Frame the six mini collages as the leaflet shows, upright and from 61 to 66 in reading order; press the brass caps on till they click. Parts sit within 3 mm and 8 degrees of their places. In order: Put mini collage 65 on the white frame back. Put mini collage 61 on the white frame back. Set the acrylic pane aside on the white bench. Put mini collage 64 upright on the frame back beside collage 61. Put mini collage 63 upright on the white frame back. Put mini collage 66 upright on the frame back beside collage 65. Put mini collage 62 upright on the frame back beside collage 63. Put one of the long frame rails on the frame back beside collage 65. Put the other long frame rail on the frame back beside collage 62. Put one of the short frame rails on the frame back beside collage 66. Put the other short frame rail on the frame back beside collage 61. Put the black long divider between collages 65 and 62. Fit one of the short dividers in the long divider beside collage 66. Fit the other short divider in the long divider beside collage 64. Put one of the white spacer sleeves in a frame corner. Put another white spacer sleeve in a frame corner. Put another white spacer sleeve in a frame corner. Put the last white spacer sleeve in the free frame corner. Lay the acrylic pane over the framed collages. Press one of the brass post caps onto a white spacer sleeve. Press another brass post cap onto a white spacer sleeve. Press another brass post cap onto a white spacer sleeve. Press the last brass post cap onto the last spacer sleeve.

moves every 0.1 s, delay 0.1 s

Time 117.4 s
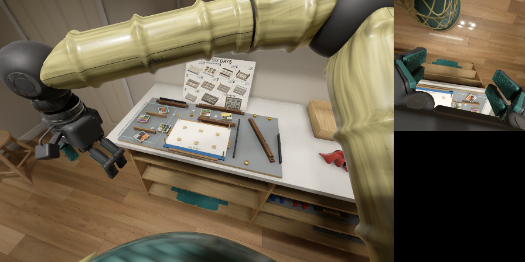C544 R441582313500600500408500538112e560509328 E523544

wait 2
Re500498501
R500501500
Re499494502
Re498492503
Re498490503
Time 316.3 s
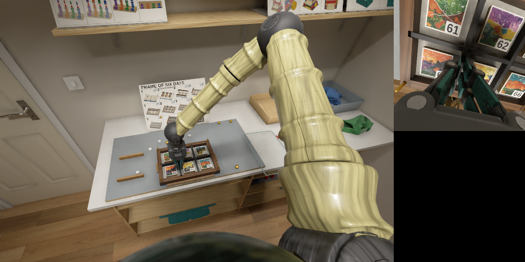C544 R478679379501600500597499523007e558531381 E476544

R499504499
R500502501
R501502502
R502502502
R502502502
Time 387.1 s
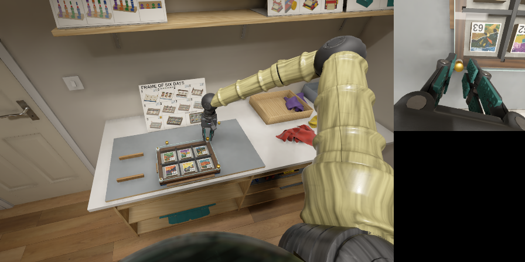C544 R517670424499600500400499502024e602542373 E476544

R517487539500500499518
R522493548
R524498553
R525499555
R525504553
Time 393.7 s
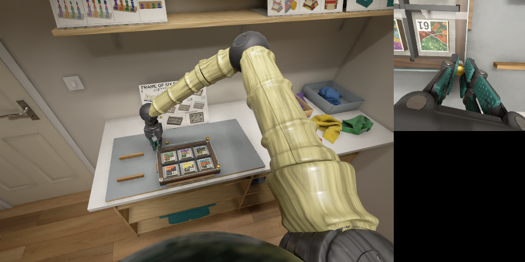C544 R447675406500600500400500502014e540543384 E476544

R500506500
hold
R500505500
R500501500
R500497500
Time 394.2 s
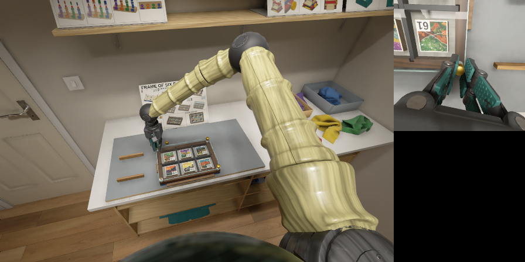C544 R447675406500600500400500502014e540543384 E476544

R500496500
hold
hold
R499496499500500500510
hold
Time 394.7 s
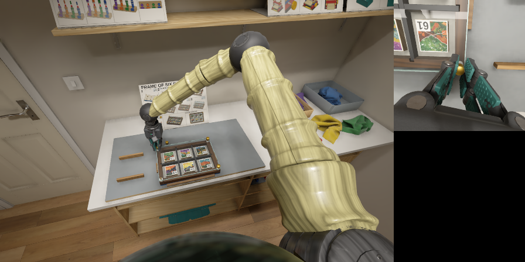C544 R447674406499600500400499502023e540543384 E476544

hold
hold
R500497500
R500490500
R503486506
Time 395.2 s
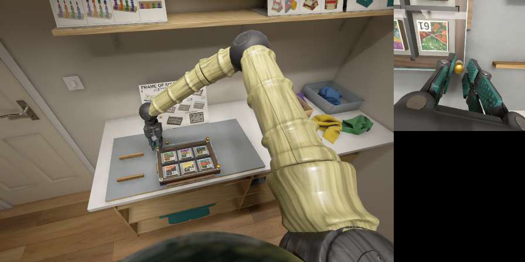C544 R447671406500600500400499502024e541542383 E476544

R508487517
R514494530500500500517
R518502541e510510503
R517512539
R512522528
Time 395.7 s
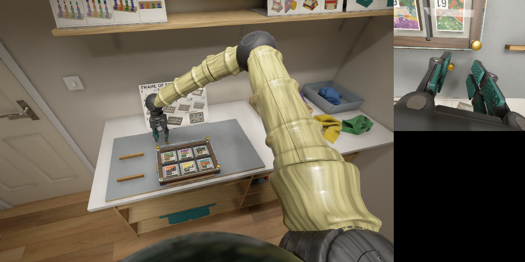C544 R455672423499600500400499502041e546545384 E476544

R507525514
R502520505
R500512500
hold
R500501499
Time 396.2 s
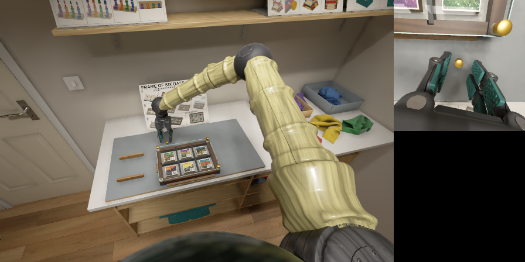C544 R456679425500600500400500502041e545551385 E476544

hold
hold
hold
R500507499500500499486
R500515499
R500518499
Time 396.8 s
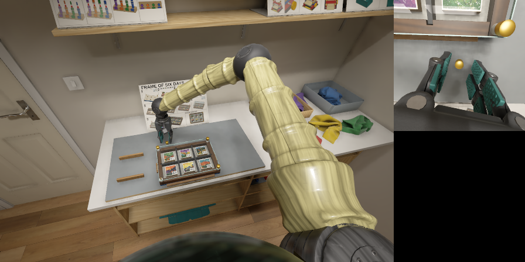C544 R456684425500600500400500502027e544553386 E476544

R500513501
R500507500
hold
hold
R500499500500500500473
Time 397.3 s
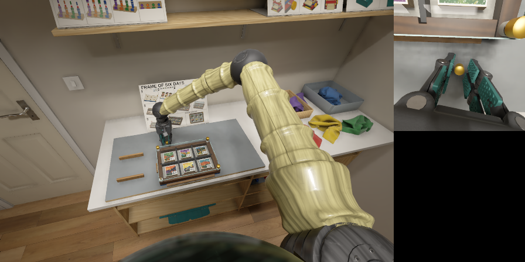C544 R456686425500600500400500502027e543556386 E476544

R500500500
hold
hold
hold
hold
hold
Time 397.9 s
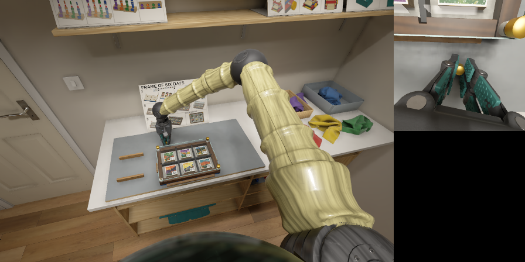C544 R456686425500600500400500502014e543556386 E476544

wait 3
R500491500
R500480499
R500466494
R501458485e511468495
R501460471e511463493
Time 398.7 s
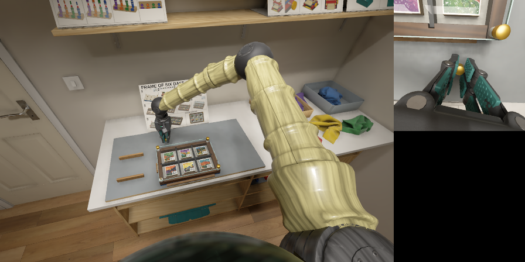C544 R456674422500600501400500502014e547547385 E476544

R501469458
R501481449
R502489446
R503496445
R503499445
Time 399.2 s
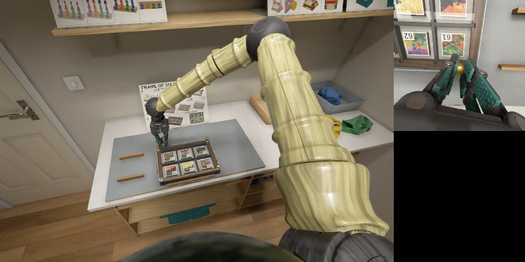C544 R457664397500600501400500502014e551532381 E476544

R502501444
R502501445e489483494
R502502445e487486495
R502504448e486490496
R501507456
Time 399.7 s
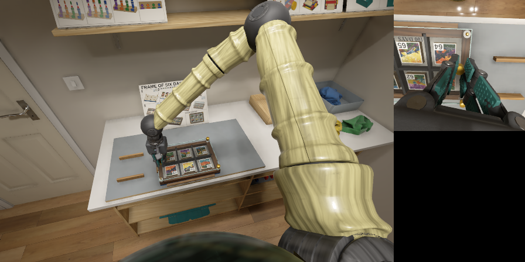C544 R459665368500600501400500502014e545524378 E476544

R501510466
R501512480
R501512491
R500507498
hold
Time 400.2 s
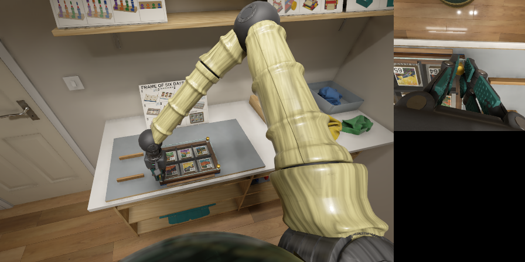C544 R459670358500600500400500502014e540526378 E476544

hold
R500499499
hold
R500500500
R499501500
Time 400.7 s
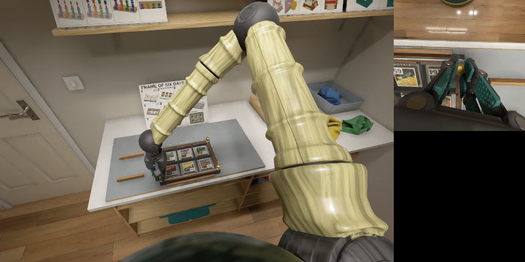C544 R459670358500600500400500502014e540526378 E476544

R498503500500501501500
R498505500
R499506500
R500505500
R500505500
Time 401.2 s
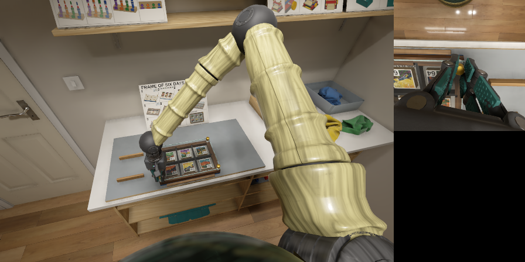C544 R459673358499600500400499503014e539527379 E476544

R500506499
R500506499
R499505500
R499506500
R500507500
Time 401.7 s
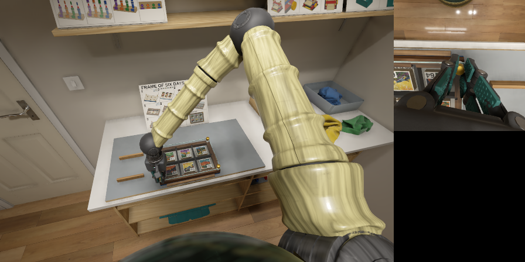C544 R458675358500600500400500503014e538529380 E476544

hold
R500504500
R500500500
R500497500
hold
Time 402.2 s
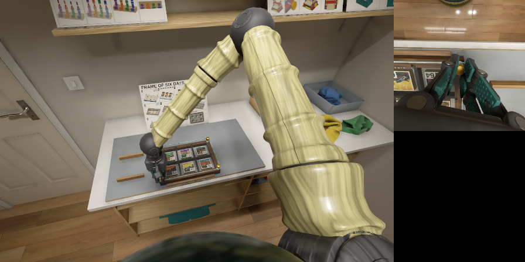C544 R459674358500600500400500503014e538528379 E476544

hold
hold
R500497500500500500510
hold
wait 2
R500495500
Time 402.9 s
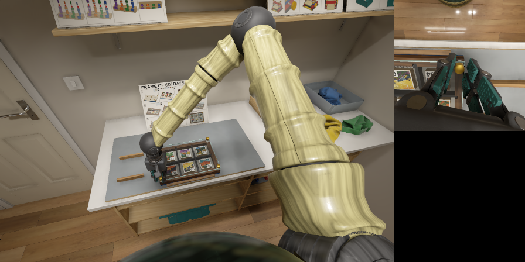C544 R459673358499600500400499503024e538528379 E476544

R500485500
R504472501500500500536
R512462504
R525463509
R540475514
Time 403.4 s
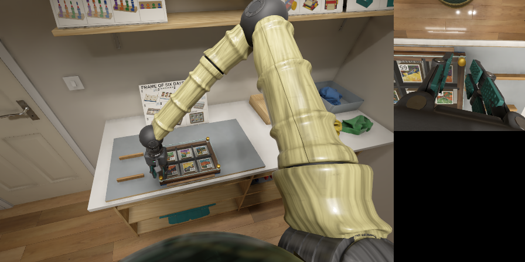C544 R462660360499600500400499503057e551518376 E476544

R550487519
R555495521
R555498520
R554498519
R554497520
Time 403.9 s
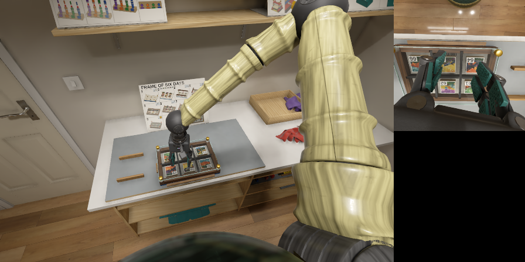C544 R489655370499600500400499503060e583517371 E476544

R555498520
R556499521
R555499521
R555498520
R555498520
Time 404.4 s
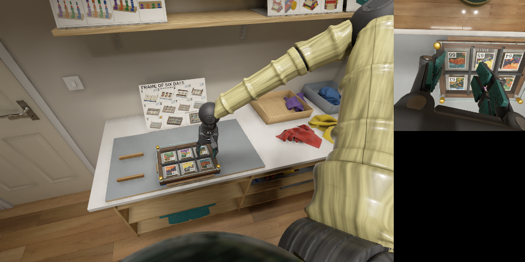C544 R519654381499600500400499503060e614521359 E476544

R555498520
R554498521
R550498520
R543498516
R533499513
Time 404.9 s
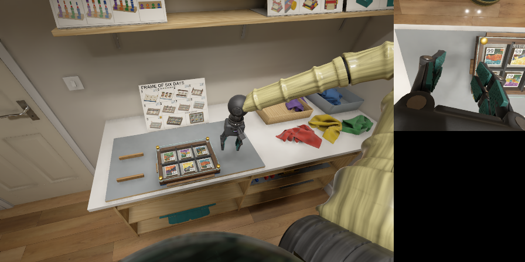C544 R546653391498600500400498503060e638530343 E476544

R522499509
R512499506
hold
R500499500
hold
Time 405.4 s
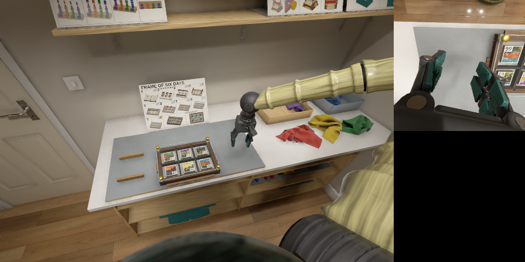C544 R555653394499600500400499503060e643532340 E476544

hold
hold
hold
hold
hold
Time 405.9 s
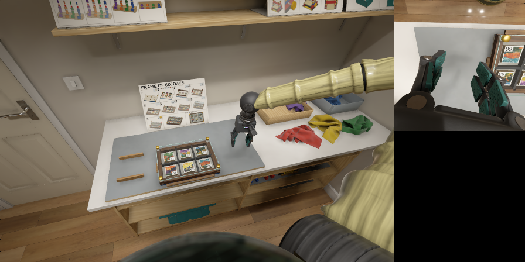C544 R555653394500600500400500503060e643532340 E476544

hold
hold
hold
hold
hold
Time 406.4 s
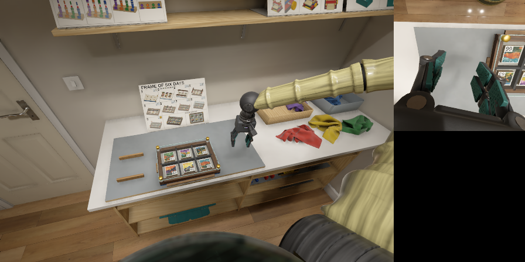C544 R555653394500600500400500503060e643532340 E476544

done
